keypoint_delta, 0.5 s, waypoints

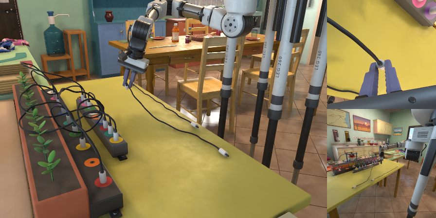R -143 329 1056, -28 95 10, -92 -30 24, 13. Base. Camera 434, 0 38 92, 100 -1 0

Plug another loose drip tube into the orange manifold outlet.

R497516461449471401481485412
